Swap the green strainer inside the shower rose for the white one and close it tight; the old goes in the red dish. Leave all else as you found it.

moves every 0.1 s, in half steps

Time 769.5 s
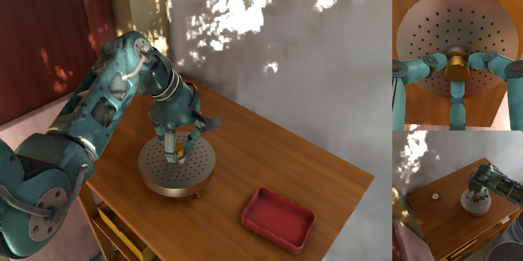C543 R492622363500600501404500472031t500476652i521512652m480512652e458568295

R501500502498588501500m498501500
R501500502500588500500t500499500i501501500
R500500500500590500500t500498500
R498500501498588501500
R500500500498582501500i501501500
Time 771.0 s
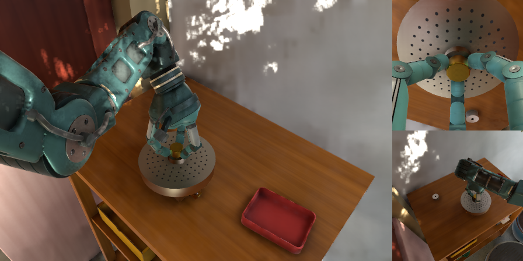C543 R493622363500600500422500563028t500478653i520511653m481511653e462561311

R500500500500416500500t500511494i485491492m515491492
R500500500502402499500t500513495i484491492m516491492
R499498498502400499500t500513494i483490491m517490491
R499498498500398500500t500514494i482490490m517490490
R499498498500398500500
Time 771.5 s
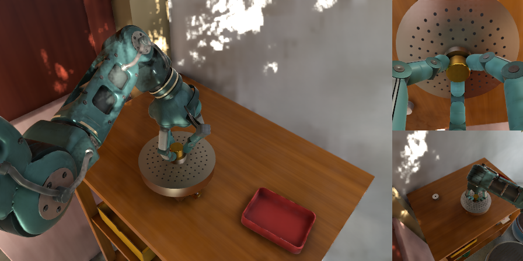C543 R492622364499600500402499479024t500480652i518510652m483510652e458568297

R500498497502398499500i483490491
R500496497502404499500
R502492499502426499500
R502490499503452500500
R502490499501476502500
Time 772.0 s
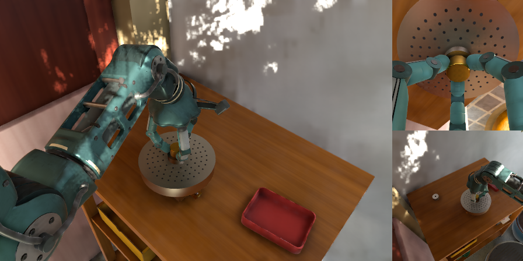C543 R492622364500600500443500418024t500480652i518510652m483510652e458570288

hold
hold
R502494499500504500500t500510495i487492493m513492493
R502496499500508500500t500504499i495497498m505497498
R502496499500512500500t500499500i501500500m499500500
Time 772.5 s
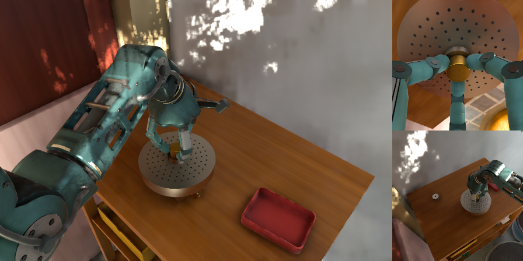C543 R492622364500600500444500417025t500480652i518511652m482510652e458570288

R502498499500522500500t500499500i501501500
R499500498500548500500t500498500i502501500m499501500
R499502498498574501500t500498500i502501500m499500499
R500502500498586501500t500497500i502501500m499501499
R498500501500588500500
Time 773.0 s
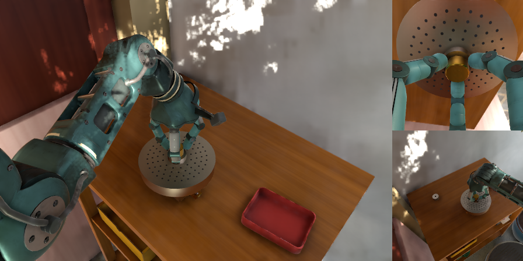C543 R493622363499600500410500456031t500476652i521512652m479512652e458569293

R498500501500590500500
R500502500500590500500i501501500m499501500
R500500500500588500500t500499500
R500500500498588501500m498501501
R500500503498588501500t500499500
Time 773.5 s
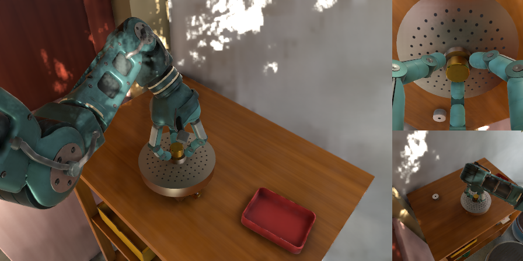C543 R492622363500600501407499538035t500474652i522513652m478513652e460564306

R501500502498582501500
R500498500500550500500
R502498499500516500500i501500500
hold
R500500500500500500500
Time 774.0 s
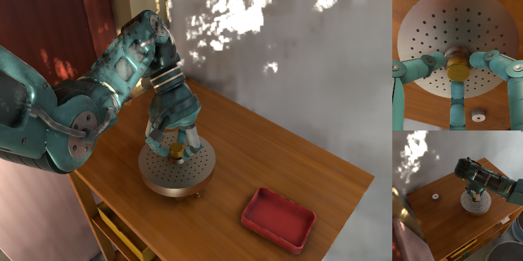C543 R493622363500600500429500571036t500474652i523513652m477513653e462561312

hold
hold
R498500501500496500500t500502500i498499500m503499500
R500500500500492500500t500505500i496498500m504497500
R500500500500488500500
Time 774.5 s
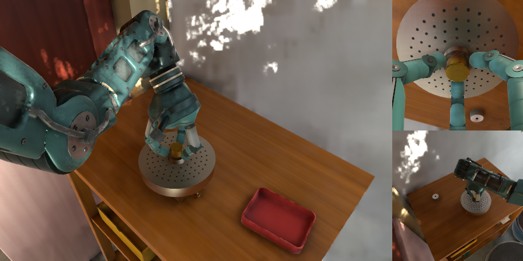C543 R492622364500600500427500569033t500476652i522512652m479512653e462561312

R500498500500478500500t500505500i496498500m505497500
R500500500500448500500t500504500i496497500
R500500500500416500500t500505498i493496497m507496497
R499500498500402500500t500510495i486492493m513492493
R499500498500398500500t500515492i481489488m519489488
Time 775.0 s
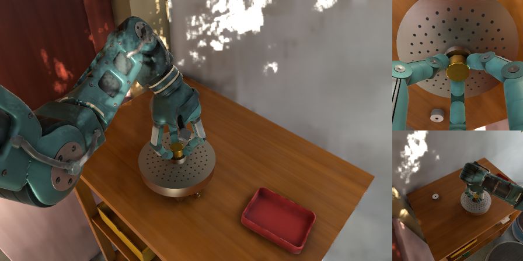C543 R492622364499600500402499518025t500479652i519511652m482510653e459565303

R500500500500398500500i482490489m518490489
R500500500502398499500i483490490
R499498498503400500500
R500496497503404500500t500513494
R502494499502426499500
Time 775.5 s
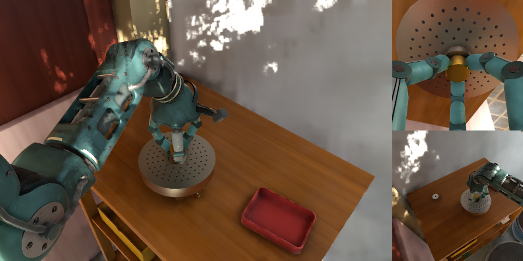C543 R492622364499600500428500430024t500480652i518510652m483510652e458570289

R500490500502452499500
R500490500500476500500
hold
hold
R500494500502504499500t500510495i487492493m513492493
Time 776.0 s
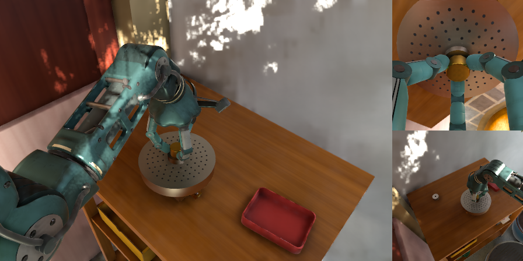C543 R492622364500600500446500416024t500480652i518510652m483510652e458570288

R500496500500508500500t500504499i496497498m505497498
R500496500500512500500t500499500i501500500m499500500
R500498500500520500500t500499500
R502500499500548500500t500498500i501501500m499501500
R499502498498574501500t500498499i501501499m499501499
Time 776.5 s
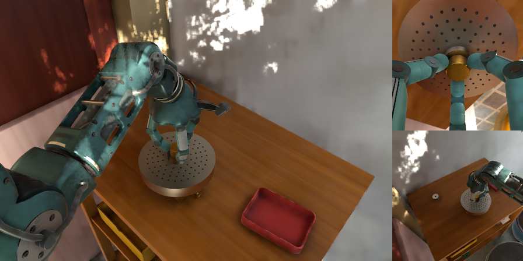C543 R493621364500600500429500430029t500478652i520511652m480511653e458570289

R499502498498586501500t500497500i502501500m498501500
R500502500500590500500m499501500
R500502500500588500500m498501500
R500500500500588500500t500499500i501501500
R498500501498588501500t500499500
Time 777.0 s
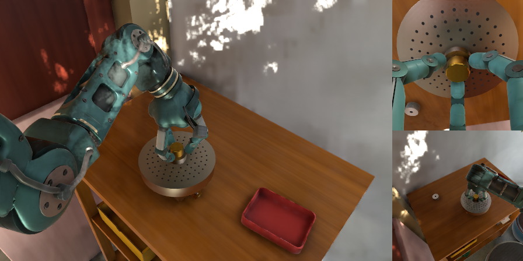C543 R492622363500600501400500505033t500475652i522512652m478513652e458567300

R498500501498590501500t500499500i501501500m499501500
R501500502498588501500
R501500502499582498500
R500498500499550498500t500499500
R502498499500516500500
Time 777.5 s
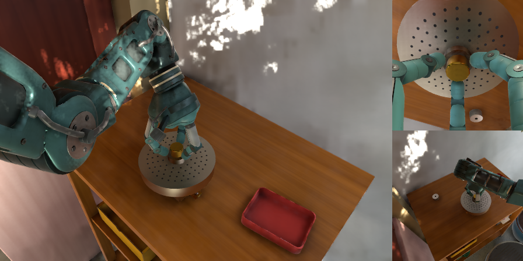C543 R492622364501600500429500570036t500474652i523513652m477513652e462561312

R500500500
hold
Rt500502500i498499500m502499500
R500500500498498501500t500504500i497498500m504498500
R500500500498494501500
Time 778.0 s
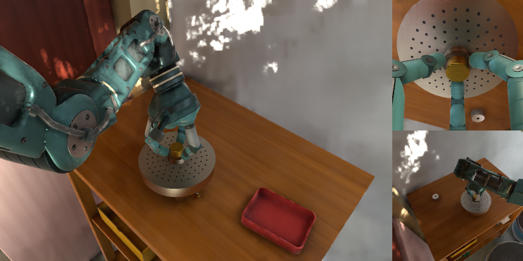C543 R492622363500600500429500570035t500474652i522513652m478513652e462560312

R500500500500488500500t500504500i496498500m504498500
R500500500500478500500t500504500i496498500m504498500
R500500500500446500500t500504500i501500500
R500500500503416500500t500502499i496498498m504498498
R499500498503402500500t500508496i488493494m511494494
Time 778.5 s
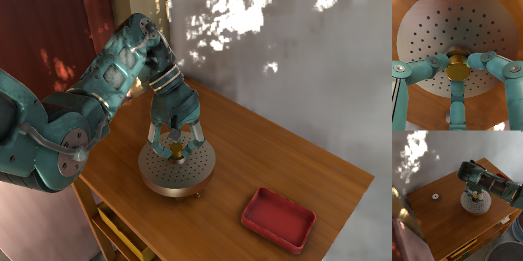C543 R492622364499600500407499536027t500479653i520511652m482511653e460564306

R499500498500398500500t500513493i481489490m517490490
R499500498500398500500t500514493m518490490
R500500500502400499500
R502498499502398499500
R502498499502404499500t500513494
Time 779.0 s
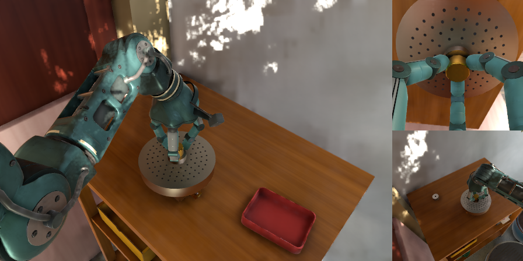C543 R492622364499600499412499452024t500479651i518510652m483510652e458569291

R502494499502426499500
R502490499502452499500
R503492500500476500500
hold
hold
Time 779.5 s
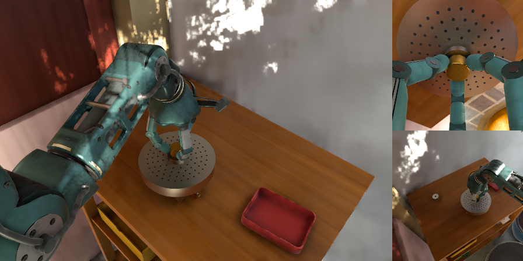C543 R492621363500600499446500416024t500479652i518510652m483510652e458570288

R500494500503504500500t500510495i487492493m513492493
R500496500500508500500t500503499i496497498m505497498
R500498500500512500500t500499500i501500500m499500500
R500500500500520500500t500499500i501501500m499501500
R502502499500548500500t500498500i501501500m499501500
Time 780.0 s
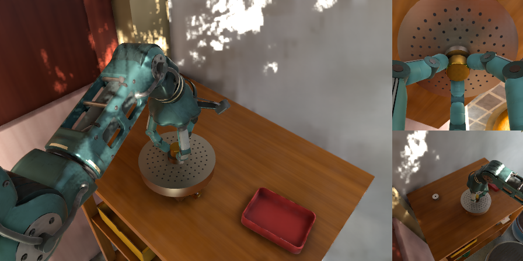C543 R492621364500600500438500422028t500478652i520511652m481511653e458570288

R500502500498574501500t500498500i502501500m499501500
R500502500498586501500t500498500
R500500500500590500500m499501499
R498500501499590498500
R498500501499588498500
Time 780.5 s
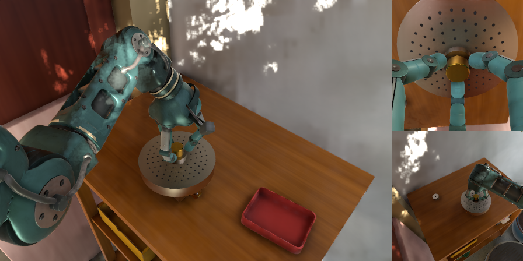C543 R492621363500600500401500488032t500475652i521512652m479512652e458567298

R500500500500588500500m499501500
R500500500498588501500t500499500i501501500
R500500500498588501500m498501500
R501500502500582500500t500498500
R500500500500550500500
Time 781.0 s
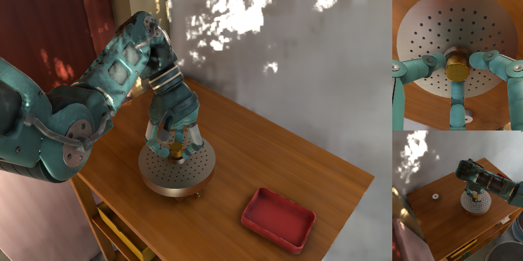C543 R492622364500600500424500565035t500474652i522513652m478513652e462561311

Rm499500500
R500498500500502500500
hold
Rt500502500i498499500m501499500
R500502500500496500500t500504500i496498500m503498500
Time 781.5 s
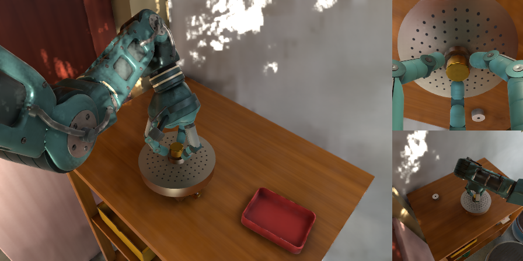C543 R492621363500600500429500571036t500474652i522513652m477513652e462560312

R500502500500494500500
R500500500500488500500t500504500i496498500
R500498500500478500500t500504501i496498500m503498501
R500500500500446500500i500500499
R500500500500416500500t500499500i501500499m503498500
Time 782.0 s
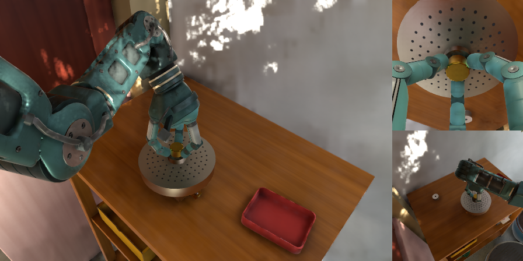C543 R492621363500600500415500552027t500478653i519511653m481511653e461562309

R500500500500402500500t500504498i495497498m503498498
R500502500500398500500t500510496i487492495m510494495
R499502498500398500500t500516493i480489491m516491491
R499500498501398502500t500516492i480488489m518490490
R500500500501398502500
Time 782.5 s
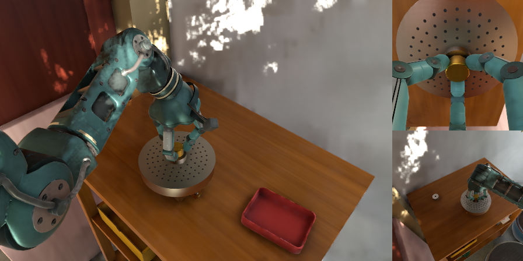C543 R492622363499600499408499461024t500480652i517510652m482510652e458569294

R500498500502404499500
R500494500502426499500t500515493
R500492500502452499500
R500492500503476500500
hold
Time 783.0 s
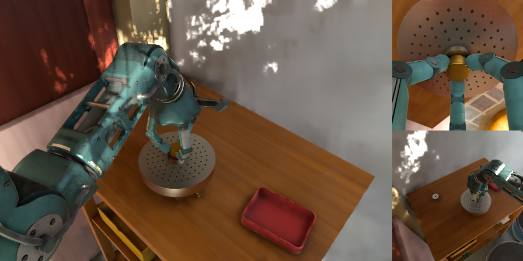C543 R492621363500600500445500417024t500480652i518510652m482510652e458570288

hold
R500494500500504500500t500511495i485491493m513492493
R500498500500508500500t500504499i495497498m505497498
R500498500500512500500t500499500i501500500m499500500
R500500500500520500500t500499500m499501500
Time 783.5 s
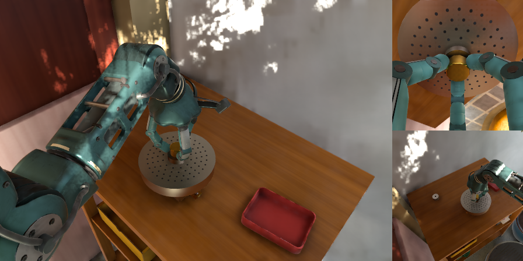C543 R492621364500600500441500419026t500479653i519511653m481511652e458570288

R500502500500548500500t500498499i501501499m499501499
R499502498498576501500t500498499i501501499m498501499
R499502498498586501500t500497500i503502500m497502500
R500502500499588498500m498501500
R500500500499588498500t500498500
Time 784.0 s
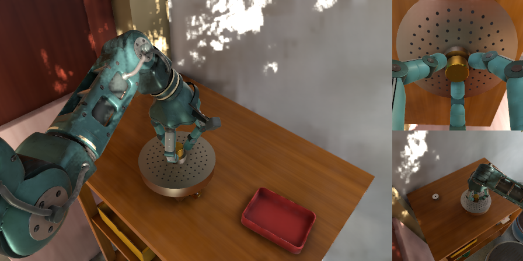C543 R492621363500600500404500472033t500475652i521512652m478513652e458568295

R498500501500590500500t500498500
R498500501500590500500m499500501
R501500502498588501500
R501500502498588501500
R500500500500582500500
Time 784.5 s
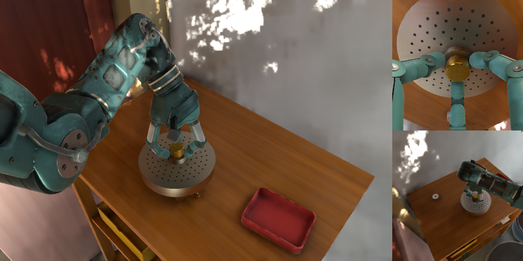C543 R492622363500600500415500553036t500474652i522513652m477513653e461562309

R500498500500550500500
R502498499498516501500
hold
R500500500500500500500
hold
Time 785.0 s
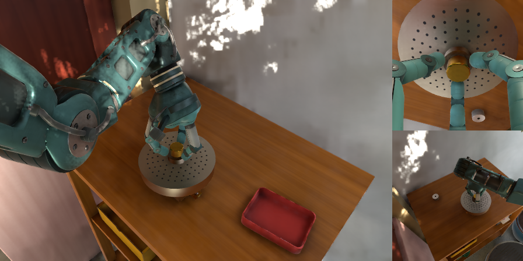C543 R493621363500600500430500571036t500474652i522513652m477513653e463560312

hold
R498500501500496500500t500502500i498499500m503498500
R500500500500492500500t500504500i496497500m505497500
R500500500500488500500
R500500500500478500500t500504501i496497500m505497500
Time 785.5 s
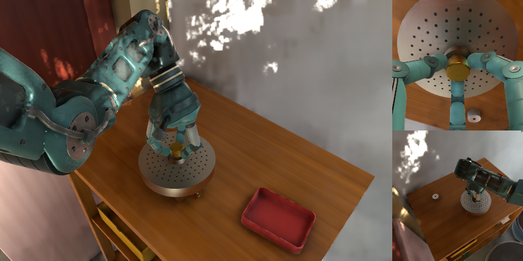C543 R492621364500600500424500565029t500477652i520511653m481511653e462561312

R500500500500448500500t500504501i499500500m501499500
R500500500500416500500t500501500i498499499m502499499
R499500498500400500500t500505497i490494496m509495496
R499500498502398499500t500511494i483490491m516491491
R499500498503400500500t500515493i480488489m520489489
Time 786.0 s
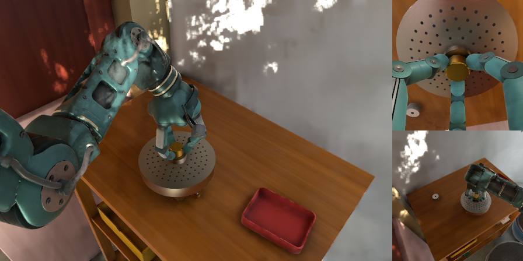C543 R492621364500600500401500489024t500479652i518510652m483510652e458567300

R502500499500400500500t500514493
R502500499500398500500
R502498499502404499500
R503494500502426499500
R501492502502452499500
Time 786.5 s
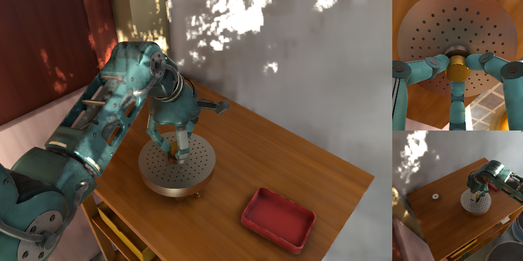C543 R492621364500600500440500420024t500480651i518510652m483510652e458570289

R500494500500476500500
Rt500511495i484491491m515491492
Rt500509497i487492494m513493494
Rt500509496i487492493
hold
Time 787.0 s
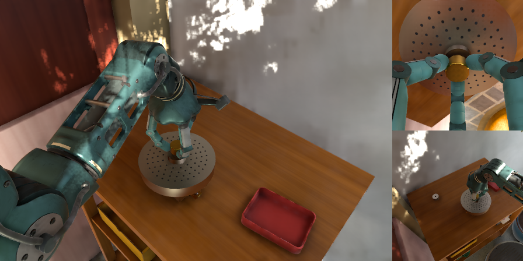C543 R492620364500600500446500416024t500479652i518510652m483510652e458570288

hold
R500500497
hold
hold
hold
R502484506
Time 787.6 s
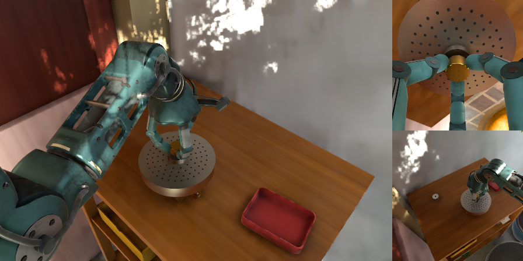C543 R492620363500600500446500416024t500479652i518510652m483510652e458570288

R502468516
R508460537500504500500
R513460560500508500500t500510496i486492493m514492493
R516462578500510500500t500512495i485491492m516491492
R518462587500510500500t500513494i483489490m517490490
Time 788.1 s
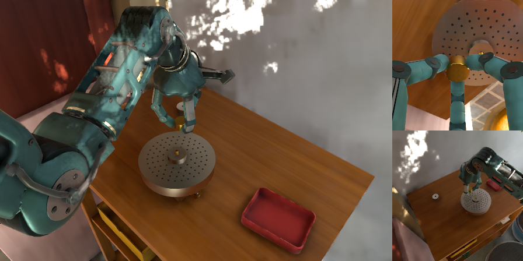C543 R495611376500600500441500419024t500479652i518510652m483510652e462566301

R519462588500510500500t500514494i482489490m518489490
R518464587500510500500i482489490
R517466582502510499500i482489490
R515468574502508499500
R512474556501506502500
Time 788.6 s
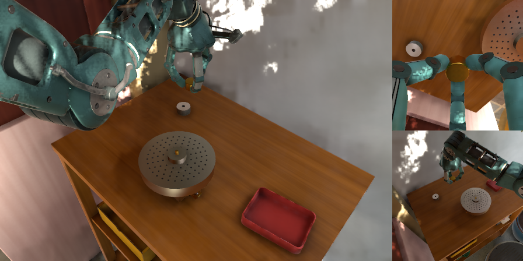C543 R499602397500600499435500424024t500479652i517510652m483510652e468552323

R510482540501506502500
R506490521502504499500
hold
hold
hold
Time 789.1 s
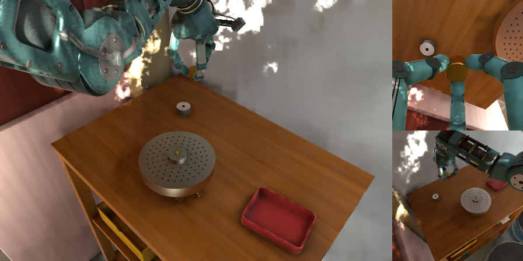C543 R501599404500600500432500427024t500479652i517510652m483510652e469547329

R499506498
R500516500e500516500
R500528500e500532500
R500538500e500540500
R500546500e500540500
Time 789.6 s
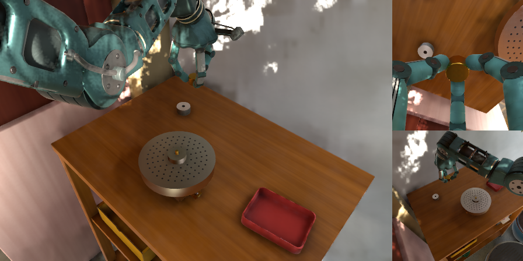C543 R501605404500600500432500426024t500479652i517510652m483510652e469552328

R500548500e500540500
R500544500e500540500
R500538500e500540500
R500538500e500540500
R500540500e500540500
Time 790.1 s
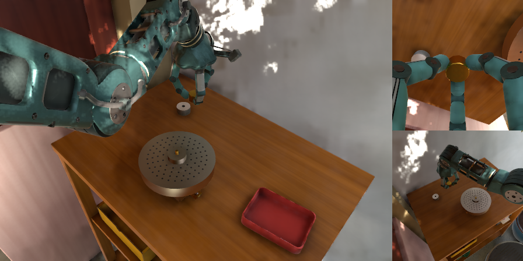C543 R501618404500600500432500426024t500479652i517510652m483510652e469564328

R500538500e500540500
R500538500e500540500
R500538500e500540500
R500540500e500540500
R500538500e500540500
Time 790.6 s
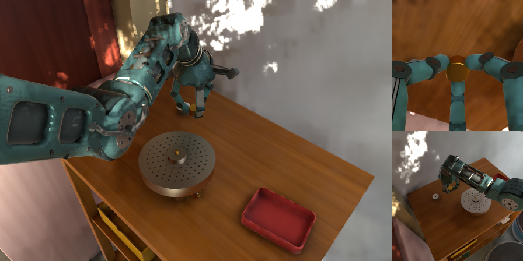C543 R501628404500600500432500426024t500479652i517510652m483510652e469575328

R499536498e500540500
R499536498e500540500
R500538500e500540500
R500540500e500540500
R500538500t500514493i482488490m517489490e500540500
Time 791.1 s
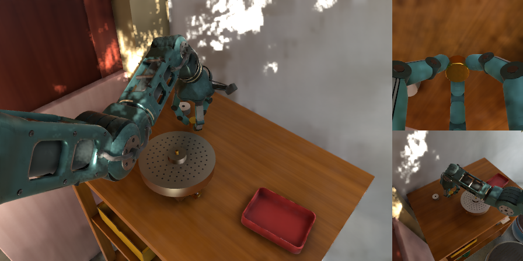C543 R501640404500600500432500426024t500479652i517510652m483510652e469586328

R500530500i482488490m517489490e501540502
R500518500i482488489m517489490e501530502
Ri482488490m517489491
Ri482488490m517489491
Ri482488490m517489491
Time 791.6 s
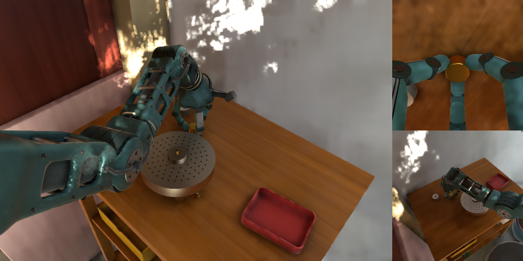C543 R501644404500600500432500426024t500480651i517510652m483510652e469592329

Ri482488490m517489490
Ri482488490m517489490
R502502499i482488490m517489490
R502506499i482488490m517489490
R500512500i482488490m517489491
R500514500i482488490m517489491
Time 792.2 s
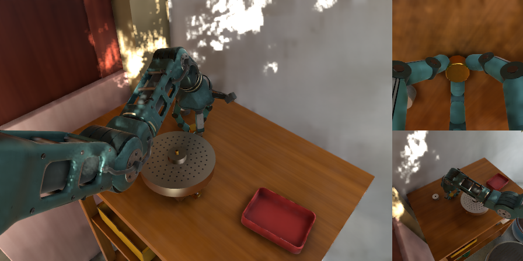C543 R501645404500600500432500427024t500480651i517510652m483510652e469592328

R500512500i482488490m517489491
Ri482488490m517489490
Ri483488490m517489490
R499504498i483488490m517489490
Ri483488490m517489491
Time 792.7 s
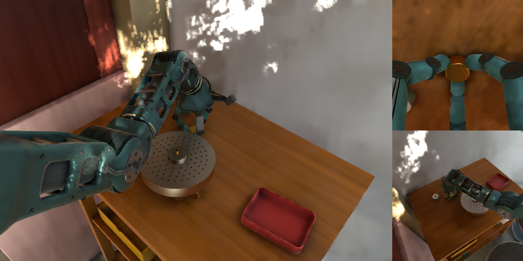C543 R501647404500600500432500426024t500479651i517510652m483510652e469592328

Rt500510496i488492494m512492494
R500502500500502500500t500503499i496497499m504498499
R500500500500506500500t500499500i501500500m499500500
R499498498500508500500t500499500i501501500m499501500
R499494498500506500500t500499500i502501500m499501500
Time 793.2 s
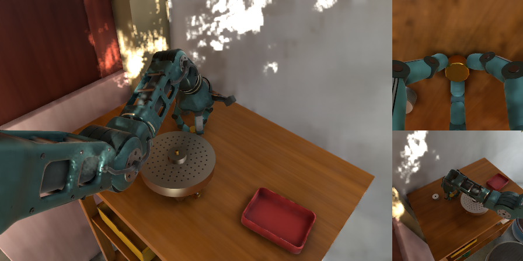C543 R501646404500600500429500429028t500477652i519511653m481511653e469592329

R500480500t500498499m498501499
R501462502t500494500i506503500m494504500
R500444500t500489500i510506500m490506500
R500430497i509505500
R497416490
